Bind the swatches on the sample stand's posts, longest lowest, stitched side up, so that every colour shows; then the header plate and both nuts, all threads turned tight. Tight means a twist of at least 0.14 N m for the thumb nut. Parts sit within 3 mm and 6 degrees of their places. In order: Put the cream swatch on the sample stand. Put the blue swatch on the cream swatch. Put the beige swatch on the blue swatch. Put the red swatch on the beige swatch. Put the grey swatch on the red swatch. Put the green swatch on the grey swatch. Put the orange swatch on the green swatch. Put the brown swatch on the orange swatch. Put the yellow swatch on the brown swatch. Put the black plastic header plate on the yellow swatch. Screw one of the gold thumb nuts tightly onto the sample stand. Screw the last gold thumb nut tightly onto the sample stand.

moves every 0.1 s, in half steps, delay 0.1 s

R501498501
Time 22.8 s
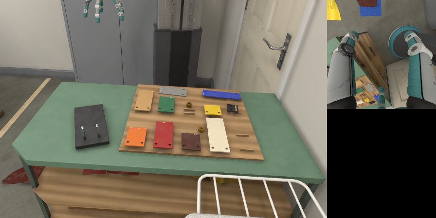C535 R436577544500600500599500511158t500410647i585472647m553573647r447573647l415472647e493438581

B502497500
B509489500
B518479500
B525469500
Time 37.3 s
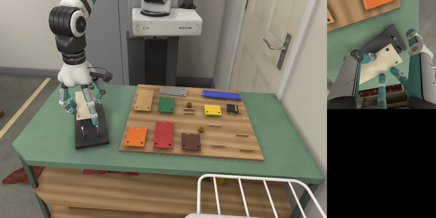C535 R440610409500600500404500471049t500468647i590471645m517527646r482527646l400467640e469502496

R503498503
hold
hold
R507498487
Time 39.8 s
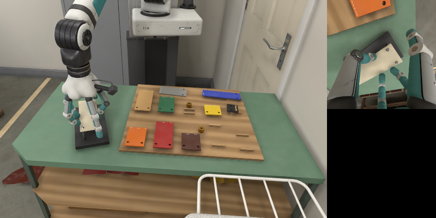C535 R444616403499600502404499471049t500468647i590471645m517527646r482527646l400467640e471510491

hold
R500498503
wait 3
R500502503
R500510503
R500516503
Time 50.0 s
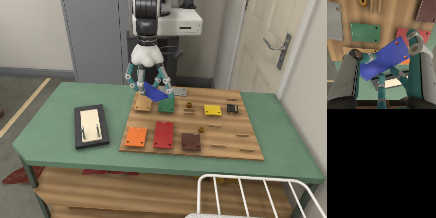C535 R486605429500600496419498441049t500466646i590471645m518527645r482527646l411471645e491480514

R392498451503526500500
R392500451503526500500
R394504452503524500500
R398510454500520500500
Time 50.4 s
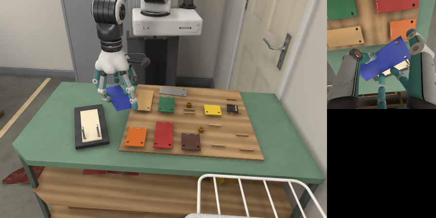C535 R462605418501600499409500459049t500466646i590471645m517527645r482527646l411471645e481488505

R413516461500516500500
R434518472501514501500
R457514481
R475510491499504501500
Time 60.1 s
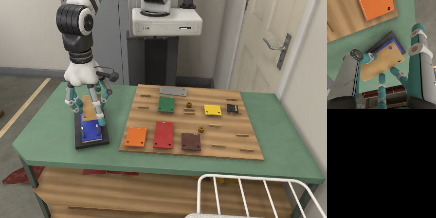C535 R445609407501600501403501474049t500467646i600468640m518527646r482527646l411471645e471503495

R494500497
hold
hold
hold
hold
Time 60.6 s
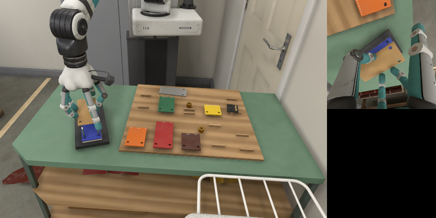C535 R443610405501600500404501472049t500467646i600468640m518527646r482527646l411471645e470505494

hold
R503498503
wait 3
R501504501501500501500
R501510501
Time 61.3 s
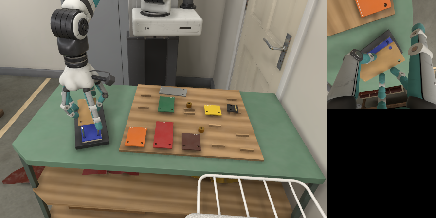C535 R443610405501600500404501472049t500467646i600468640m518527646r482527646l411471645e470505494

R501512501
R501508501
R501508501
R500508503
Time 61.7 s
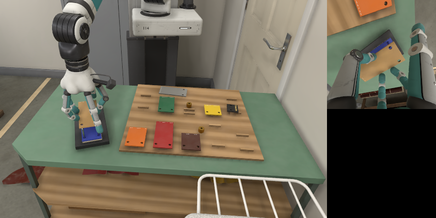C535 R443613405500600501404500472049t500467646i600468640m518527646r482527646l411471645e470507493

R500510503
R500512503
R500516503
R500520503
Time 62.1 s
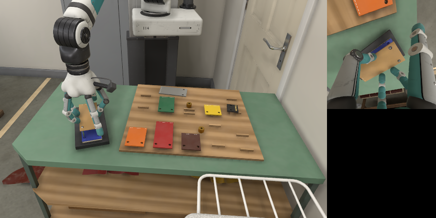C535 R443615405500600501404500472049t500467646i600468640m518527646r482527646l411471645e470508492

R501522501
R501522501
R500522503
R500520503
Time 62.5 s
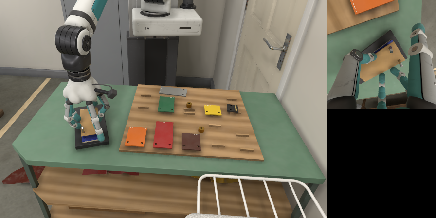C535 R443621405500600501404500472049t500467646i600468640m518527646r482527646l411471645e470510491

R499512501
hold
hold
hold
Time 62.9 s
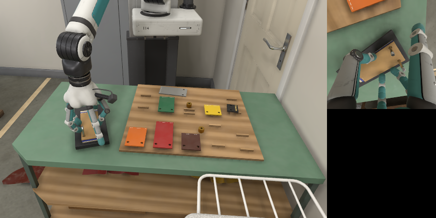C535 R443624405500600501404500472049t500467646i600468640m518527646r482527646l411471645e469512490

Rt500506497i501500499m499496498r502495498l498499499
Rt500499499i506498495m503501499r498501499l490497495
Rt500491500i507498494m507507500r493507500l482494490
Rt500488501i509497493m508509501r491509501
Ri509497492l488496491
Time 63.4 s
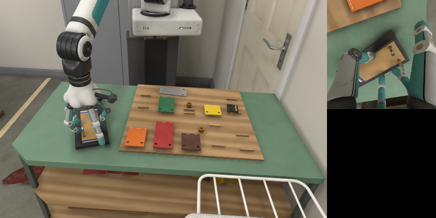C535 R443624405500600501404500472059t500462646i605466636m522531646r478530646l397467638e469512490

hold
R501498501r499502500
Ri504499496l496499496
R500488503i504499496
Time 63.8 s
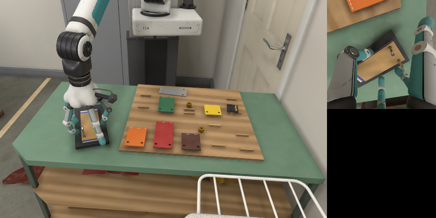C535 R443624405500600501404500472073t500455647i609465633m526536646r474536647l391465633e469512490

R500468503
R513444502500498500500l498499498
R535422497500496500500
R568426493500496500500
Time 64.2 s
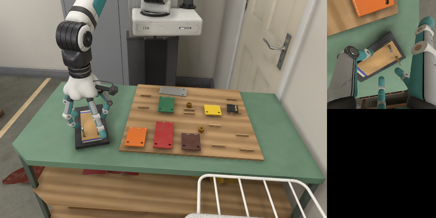C535 R445615405500600501404500471073t500455647i610465632m526536646r474536647l391465633e470508492

R601454490l496499496
R621480487500508500500
R625492486500518500500
R623502487500526500500
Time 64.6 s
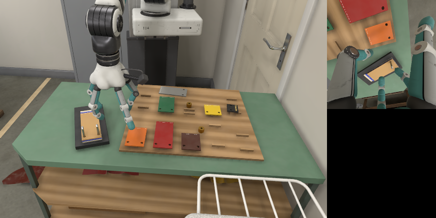C535 R468606401500600500403500474074t500455647i610465632m526536646r474536647l391465633e480502494

R621512487500532500500
R609520490499532499500
R588528491499528499500
R562528493499520499500
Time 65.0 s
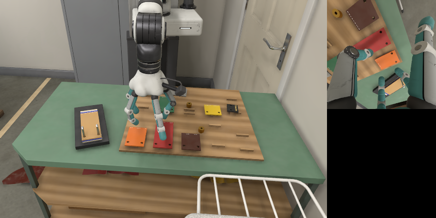C535 R494610398499600500400499497074t500455647i610465632m526536646r474536647l391465633e492504491

R538524497499512499500
R518512499499508499500
hold
hold
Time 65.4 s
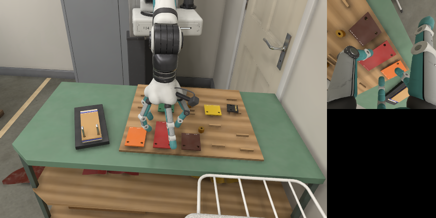C535 R502615397500600500400500506074t500455647i610465632m526536646r474536647l391465633e496508489

R497498503
hold
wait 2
R496498501
hold
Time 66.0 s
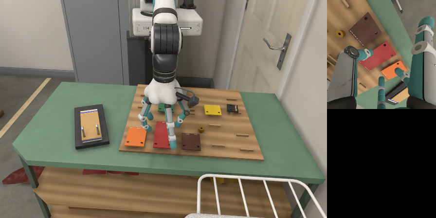C535 R501615397500600500400500506074t500455647i610465632m526536646r474536647l391465633e496508489

hold
hold
R500512503
R501528501500502500500
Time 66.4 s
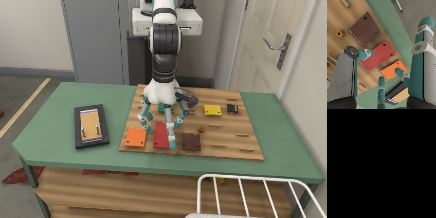C535 R501615397500600500400500506074t500455647i610465632m526536646r474536647l391465633e496508489

R501542501
R501546501
R500536503
R500522503
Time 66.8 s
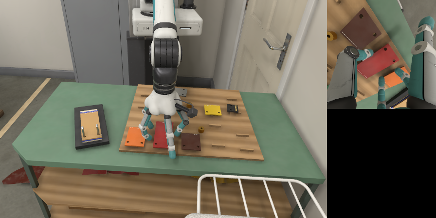C535 R502625397500600500400500507074t500455647i610465632m526536646r474536647l391465633e497512487

R499510501
hold
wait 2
Rt500504500m498497500r502497500
Rt500507500m496495500r504494500
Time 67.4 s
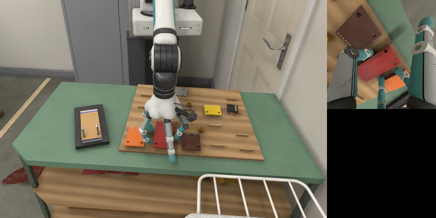C535 R502627397500600500400500507074t500455647i610465632m526536646r474536647l391465633e497514486

Rt500510500m495492500r506492500
Rt500511500m494491500r506491500
Rt500511500m493491500r507491500
Rt500502499i503499497m500499499r501499499
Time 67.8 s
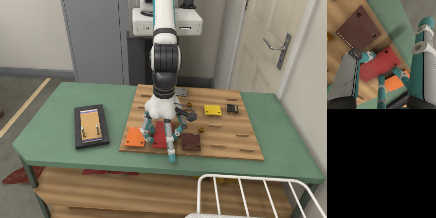C535 R502627397500600500400500507057t500464647i610465632m522530647r479530647l391465633e497514486

Rt500503497i501499499m499497498r501497498l498499498
R500502503t500503497i498500502m499497497r501497497l501500501
R500490503t500504498i496501503r502496498l504501503
R500470503t500505498i494502505m498496498l505502504
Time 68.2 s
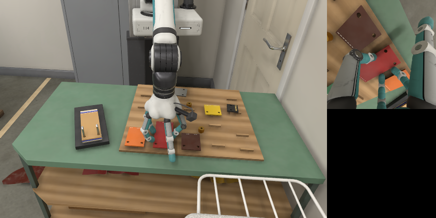C535 R502627397500600500400500507051t500468645i609465633m520528646r480528646l392465634e497514486

R487440504i494502504l505502504
R466412505i494502505l506502504
R436410506i495502503l506502504
R405430508500496500500i494502504
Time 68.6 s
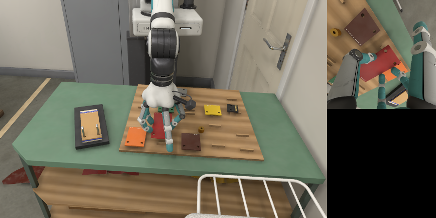C535 R499615397500600500400500507051t500467645i602467639m519528645r481528646l398467638e495507489

R385458510501488499500i496501502l505501503
R375482511501480499500i496501503
R372498511500474500500
R375506511500470500500l503501501
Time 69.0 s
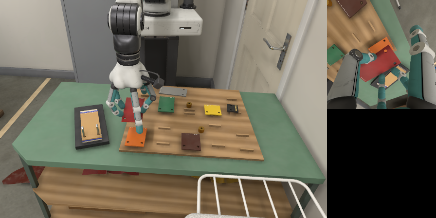C535 R475604399501600500400501498051t500467645i596469642m519528645r481528646l404469642e484502493

R388512510500470500500i502499498
R405518508499476501500i504499497l502501501
R430520508500484503500i503499498l504502502
R457514505501490501500i498501501
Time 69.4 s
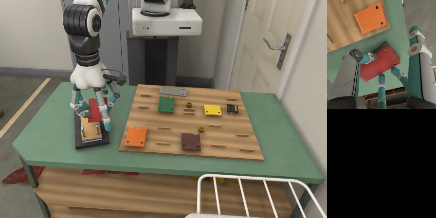C535 R450607401501600500403501477051t500467645i596468642m519528645r481528646l407470643e473506493

R480506502500494500500
R493502504
R498498504499500501500i498501501
hold
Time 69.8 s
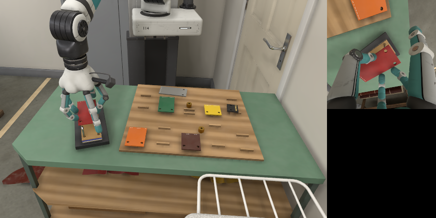C535 R444610402501600500404501472051t500467645i595469643m519528645r481528646l411471645e470508492

R501498501i498501501
hold
hold
R501498501i498500501
R504498502
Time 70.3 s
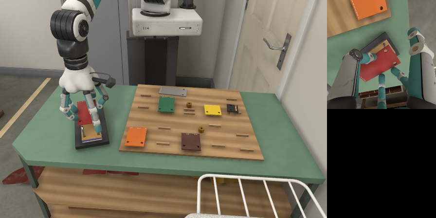C535 R444610402500600500404500472051t500467645i593470644m519528645r481528646l411471645e470508492

hold
R500498503
hold
R499500501
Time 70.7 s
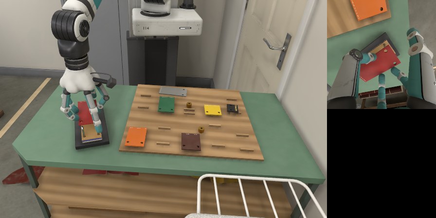C535 R444610402500600500404500472051t500467645i591470645m519528645r481528646l411471645e471508492

R501506501
R501512501503500500500
R501512501
R501510501
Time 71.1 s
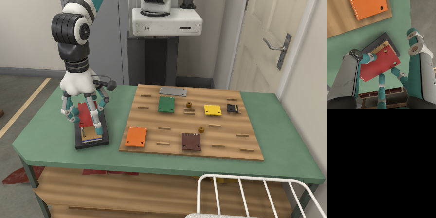C535 R444612402500600501404501472051t500467645i591470645m519528645r481528646l411471645e470509492

R500508503
R500508503
R500508503
R500512503
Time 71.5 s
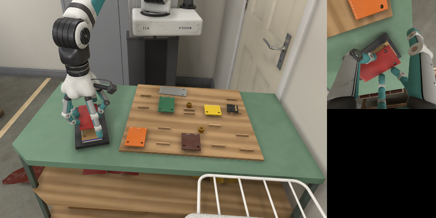C535 R444615402500600501404501472051t500467645i591470645m519528645r481528646l411471645e470510491

R500514503
R500518503
R501520501
R500520500
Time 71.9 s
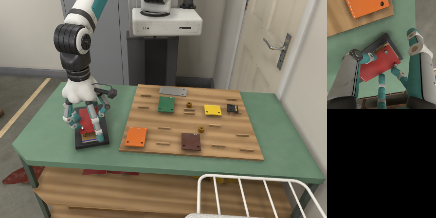C535 R444619402500600501404501472051t500467645i591470645m519528645r481528646l411471645e470512490

R499518501
R500516503
R501510504
hold
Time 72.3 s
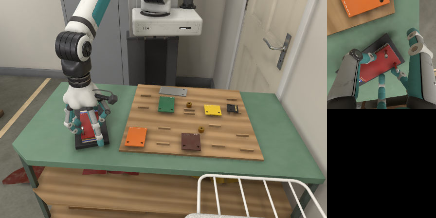C535 R444623402500600501404501472051t500467645i591470645m519528645r481528646l411471645e470514489

hold
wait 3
Rt500501499i505499497m501499500r500499499l494498497
Rt500494501i515495490m504505501r496504501l485495491
Rt500488501i516495489m507508501r493508501l482494489
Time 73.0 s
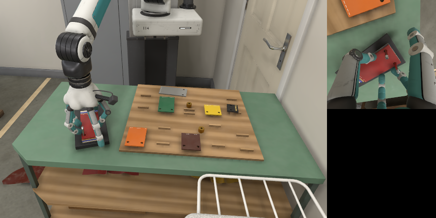C535 R444623402500600501404501472051t500467645i594469643m519528645r481528645l408470644e470514489

Ri514496490m506508501r493508501l485495489
Ri510497492l489496491
hold
hold
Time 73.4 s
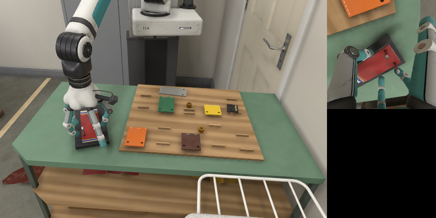C535 R444623402500600501404501472072t500456646i611464631m526536646r474536647l389464631e470514489

R500496500
R500480500
R503458506
R516434520500498500500
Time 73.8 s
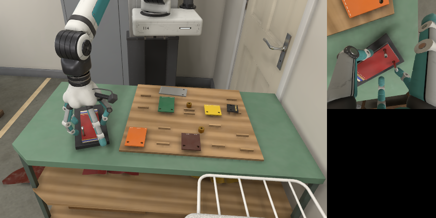C535 R444620402500600501404501472073t500455646i613464630m526536646r473536647l387463629e470514489

R536422538500494500500
R561440561500488500500
R580468578500480500500
R588488587500474500500
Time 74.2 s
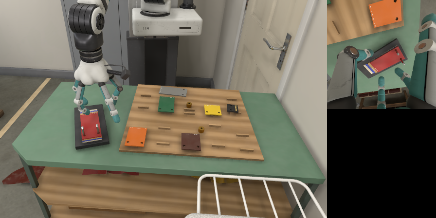C535 R455607412500600501406500465073t500455646i613464629m526536646r473536647l387463629e475499497

R590496588500470500500
R588498590501464499500
R587498588501458499500
R587498588501456499500
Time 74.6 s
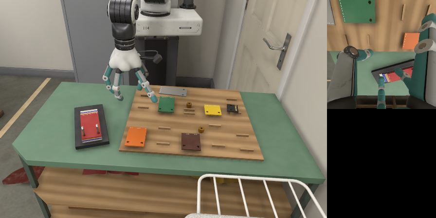C535 R475607431500600500418500442073t500455646i613464629m526536646r473536647l387463629e484484510

R587498588501454499500
R587498588501452499500
R587500588501452499500
R584508586501452499500
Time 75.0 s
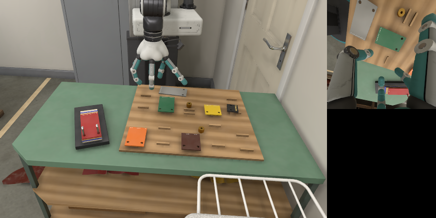C535 R495607450499600500444500417073t500455646i613464629m526536646r473536647l387463629e492475523

R580518581500452497500
R568526568500460497500
R551530554500468500500
R533526538500478500500
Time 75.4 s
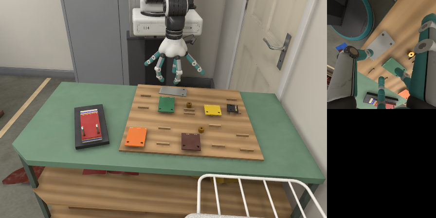C535 R512611466500600500475500403073t500455646i613464629m526536646r473536647l387463629e498471531

R518516522501488499500
R505506509
R500502503
hold
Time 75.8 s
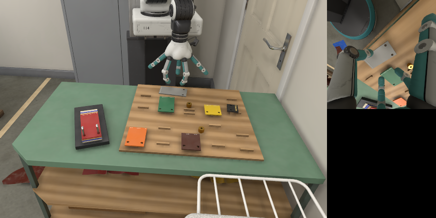C535 R516615470499600500483500401073t500455646i613464629m526536646r473536647l387463629e501471531

hold
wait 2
R496498501
hold
hold
